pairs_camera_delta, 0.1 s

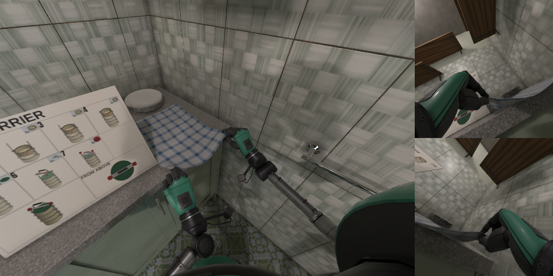R 73 -20 648, -59 -31 74, -17 -85 -49, 0, tips 16 40 123, 16 54 124, 7 45 63, -10 43 56, -22 42 51. L -104 110 504, -44 -37 82, 16 86 48, 0, tips 12 -40 125, 17 -51 125, 6 -45 63, -10 -43 56, -22 -41 51. Base. Head -15 42. Camera 1393, 1 -71 -70

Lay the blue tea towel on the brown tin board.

R: position x=+0 y=+0 z=+0 rotation rx=+0.1 ry=-0.1 rz=+0.1 thumb thumb_x=+0 thumb_y=+12 thumb_z=-4 index index_x=+2 index_y=-11 index_z=-4 middle middle_x=+0 middle_y=+0 middle_z=+0 ring ring_x=+0 ring_y=+0 ring_z=+1 little little_x=+0 little_y=+0 little_z=+0 | L: position x=+0 y=+0 z=+0 rotation rx=+0.1 ry=-0.1 rz=+0.1 thumb thumb_x=+4 thumb_y=+4 thumb_z=-2 index index_x=+0 index_y=-7 index_z=+0 middle middle_x=+0 middle_y=+2 middle_z=+7 ring ring_x=+0 ring_y=+1 ring_z=+5 little little_x=+1 little_y=+2 little_z=+7 | base forward=+0 left=+0 turn_left=+0.0 | head pan=+0.1 tilt=+0.0
